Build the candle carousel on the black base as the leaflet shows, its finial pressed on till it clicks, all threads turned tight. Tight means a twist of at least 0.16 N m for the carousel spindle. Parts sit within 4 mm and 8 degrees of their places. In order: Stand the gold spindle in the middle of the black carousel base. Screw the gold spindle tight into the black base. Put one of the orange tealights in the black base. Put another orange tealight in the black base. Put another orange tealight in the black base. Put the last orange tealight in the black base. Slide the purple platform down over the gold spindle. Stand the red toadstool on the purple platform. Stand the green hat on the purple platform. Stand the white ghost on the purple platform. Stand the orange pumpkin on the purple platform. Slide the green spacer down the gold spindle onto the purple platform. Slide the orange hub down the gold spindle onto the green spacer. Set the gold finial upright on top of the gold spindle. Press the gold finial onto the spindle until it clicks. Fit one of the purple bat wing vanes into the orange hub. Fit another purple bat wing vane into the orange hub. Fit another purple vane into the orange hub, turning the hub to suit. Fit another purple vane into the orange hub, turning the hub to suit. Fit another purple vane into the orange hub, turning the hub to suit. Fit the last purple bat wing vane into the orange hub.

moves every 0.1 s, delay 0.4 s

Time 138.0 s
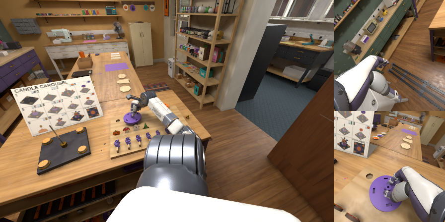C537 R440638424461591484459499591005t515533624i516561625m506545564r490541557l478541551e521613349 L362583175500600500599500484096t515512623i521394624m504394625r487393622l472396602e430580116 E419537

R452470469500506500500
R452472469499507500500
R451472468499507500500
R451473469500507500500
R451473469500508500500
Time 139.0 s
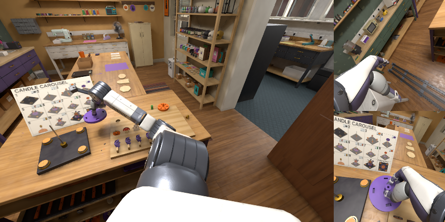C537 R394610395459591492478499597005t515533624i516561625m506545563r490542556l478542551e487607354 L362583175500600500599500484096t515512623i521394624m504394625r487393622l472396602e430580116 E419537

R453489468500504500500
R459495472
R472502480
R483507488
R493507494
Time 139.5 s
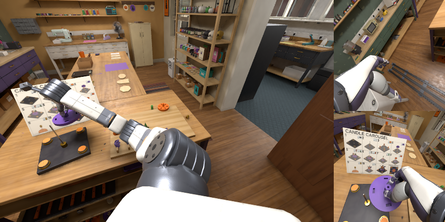C537 R368600378459591495488500599005t515533624i516561625m506545563r490542556l478542551e459601345 L362583175500600500599500484096t515512623i521394624m504394625r487393622l472396602e430580116 E419537

R497505498
hold
hold
hold
R501501499500500501500
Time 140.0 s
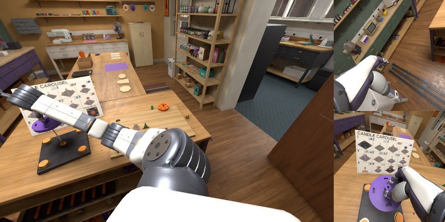C537 R357602371459591496489499599005t515533624i516561625m506545563r490542556l478542551e452599340 L362583175500600500599500484096t515512623i521394624m504394625r487393622l472396602e430580116 E419537

R501502499
R501503499500500501500
R500503500
R500504500
R500504500
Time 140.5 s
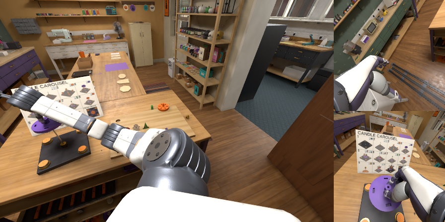C537 R357602370459591496489499599005t515533624i516561625m506545563r490542556l478542551e453600340 L362583175500600500599500484096t515512623i521394624m504394625r487393622l472396602e430580116 E419537

R501505500
R501506500
hold
hold
hold
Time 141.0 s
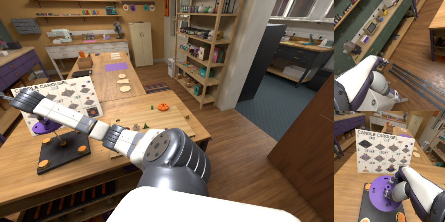C537 R357604370458591496489499599005t515533624i516561625m506545563r490542556l478542551e453601339 L362583175500600500599500484096t515512623i521394624m504394625r487393622l472396602e430580116 E419537

R500504500501500499500
R500510500501499499500e503501502
R500516500
R500519500
R500524500
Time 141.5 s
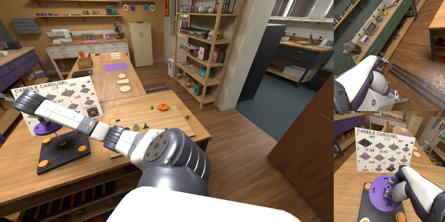C537 R357606370458591496489499599005t515533624i516561625m506545563r490542556l478542551e454602339 L362583175500600500599500484096t515512623i521394624m504394625r487393622l472396602e430580116 E419537

R500526500
R500528500
R500528500
R501528500
R500526500
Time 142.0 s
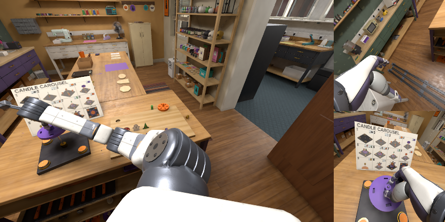C537 R357616370459591496488499599005t515533624i516561625m506545563r490542556l478542551e457606339 L362583175500600500599500484096t515512623i521394624m504394625r487393622l472396602e430580116 E419537

R500525500
R500522500
R501518500
R500514500e503502500
R500509499e501500501
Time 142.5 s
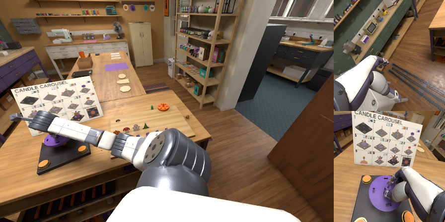C537 R357630370459591496488499599005t515533624i516561625m506545563r490542556l478542551e460611336 L362583175500600500599500484096t515512623i521394624m504394625r487393622l472396602e430580116 E419537

R500506500
hold
hold
hold
R500500500500500499500t501506498i500494498
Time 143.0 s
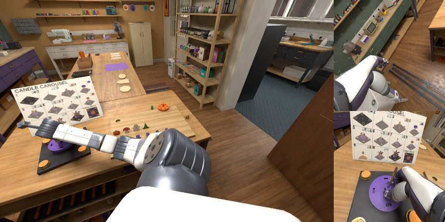C537 R357638370459591496488499599005t515533624i516561625m506545563r490542556l478542551e461612336 L362583175500600500599500484096t515512623i521394624m504394625r487393622l472396602e430580116 E419537

Rt500499500i500499500
Rt500498500i500502500
Rt500496500i500504500
Rt500493500i500507500m500500502r500499502l500499501
Ri500507500m500497504l500498504
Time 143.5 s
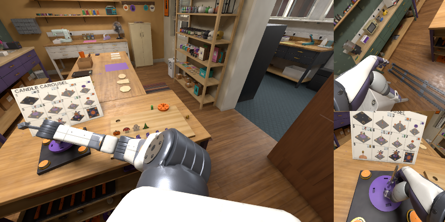C537 R357638371459591497488499599006t516532624i515562625m506545563r490542556l478542551e461612336 L362583175500600500599500484096t515512623i521394624m504394625r487393622l472396602e430580116 E419537

Ri500503500m500498508r500499506l500499503
Rm500499507r500499504l501499506
R502495500m500501506
R504485500m500501504r500500502l501499504
R509480502r500500502
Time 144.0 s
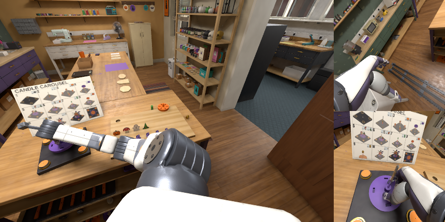C537 R357638371460591496488499599016t515525624i516570625m506542567r490541559l478540554e461612336 L362583175500600500599500484096t515512623i521394624m504394625r487393622l472396602e430580116 E419537

R517482505r500500502
R530490510500499501500r500500502
R544498515r500500502
R554503519499498501500e556508523
R559504521499497501500
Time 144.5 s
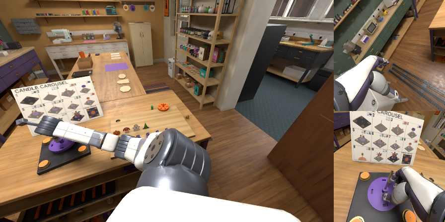C537 R361632371459591497488498599017t515524624i516569625m506543574r490540564l479539559e464612338 L362583175500600500599500484096t515512623i521394624m504394625r487393622l472396602e430580116 E419537

R561503522499496502500
R562503521499496502500
R562503521499497501500
R561504521500497501500
R561504521500496501500
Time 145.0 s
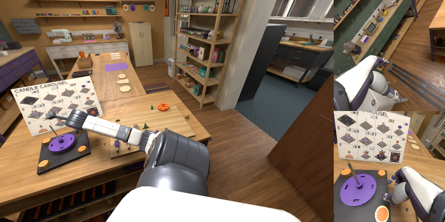C537 R387632380457590494484499599017t515524624i516569625m506543574r491540565l479539559e491615348 L362583175500600500599500484096t515512623i521394624m504394625r487393622l472396602e430580116 E419537

R561505521499496501500
R559504521499497501500
R554504519500498501500e547494485
R544503515500499501500
R535502512
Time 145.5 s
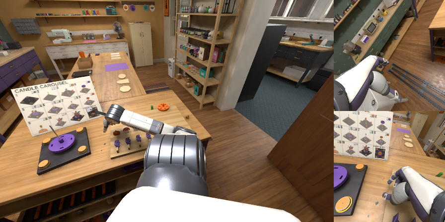C537 R419634391455589491478499598017t515524624i516569625m506543574r491540566l479539559e524612349 L362583175500600500599500484096t515512623i521394624m504394625r487393622l472396602e430580116 E419537

R523502508500499500500
R510501504
hold
hold
hold
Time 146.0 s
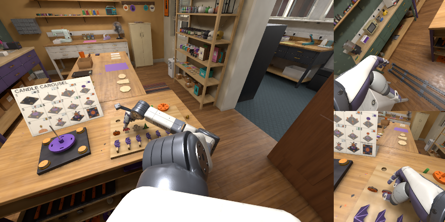C537 R439635398454588489475499597017t515524624i516569625m506543574r491540566l479539559e541610343 L362583175500600500599500484096t515512623i521394624m504394625r487393622l472396602e430580116 E419537

hold
R498508500499501500500t500505500i500496500
R496515499
R495517499i500496500
R496515499t500501500i500499500
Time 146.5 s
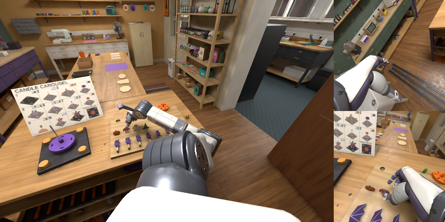C537 R440635398454588489475499597017t515524624i516569625m506543574r491540566l479539559e542610342 L362583175500600500599500484096t515512623i521394624m504394625r487393622l472396602e430580116 E419537

R497513499t500505499i500495499m500500499r500500499l500500499
R498509499t499502500i499498500m500500501r500500501l500500501
R499505500t500503499i500496499m499500500r499500500l500501500
Rt500498500i500502500m500500501r500500501l500500501
Rt500503499i500496499m500500499r500500499l500500499
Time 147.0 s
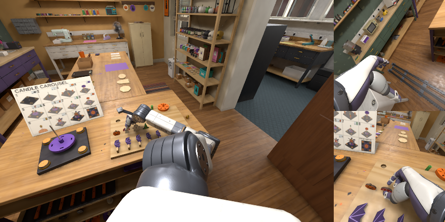C537 R438643398454588489476500597009t516530624i516564625m506543574r491540565l479539559e540613341 L362583175500600500599500484096t515512623i521394624m504394625r487393622l472396602e430580116 E419537

Rt501508498i501492498m500500497r500500497l500500497
Rt501512497i502489497l501500497
Rt500500501i500500501m500500501r500500501l500500501
Rt499494502i499506502
Rt499498500i499501500m500500501r500500501l500500501
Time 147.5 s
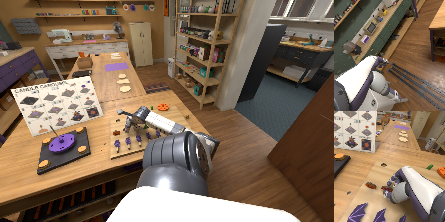C537 R438644398454588489476500597002t515534623i516559624m506543573r490540565l479539559e539613341 L362583175500600500599500484096t515512623i521394624m504394625r487393622l472396602e430580116 E419537

Rt501507498i501493498m500500497r500501498l501500498
Rt501510497i502490497r500500497
Rt500500502i500500502m500500502r500500502l500500501
Rt499497501i499503501
Rt500502499i500499499m500500501r500500501l500500501
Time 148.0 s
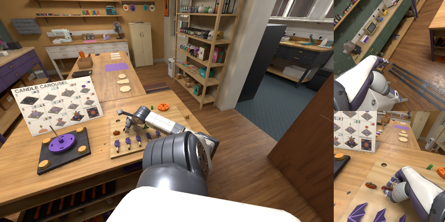C537 R438644398454588489476500597000t515536623i516557624m506543572r490540564l479539558e539613341 L362583175500600500599500484096t515512623i521394624m504394625r487393622l472396602e430580116 E419537

Rt501511496i502490496m500500497r500500497l501500497
Rt501511497
R500495500m500500497r500500497
R500487500m500500497r500500497l500500498
R494478499m500500497l500500498e497491511
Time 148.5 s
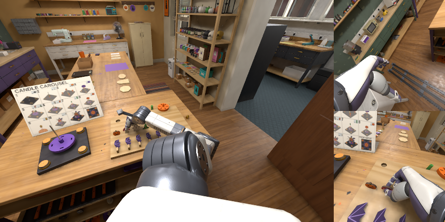C537 R438644398454588489476500597000t515538623i517555624m506543572r490540564l479539558e539613341 L362583175500600500599500484096t515512623i521394624m504394625r487393622l472396602e430580116 E419537

R485470499m500500497r500500497l500501498
R471467498
R456469495500498500500m500500497r500501497l500501498
R443475491500496500500
R436484488500495500500e452482529
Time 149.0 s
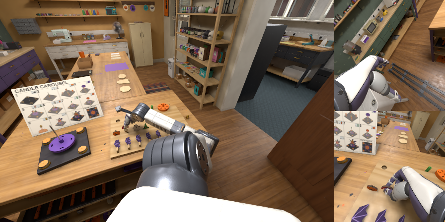C537 R435636398454588489476500597000t515539623i517555624m506543568r491540560l479539554e538610344 L362583175500600500599500484096t515512623i521394624m504394625r487393622l472396602e430580116 E419537

R435493486500494500500m500501498r499501499l500501499e449485523
R435497485500493500500e446493513
R434500484500492500500
R433502484501493501500m500501499r500501499l500501499
R432504484501493501500
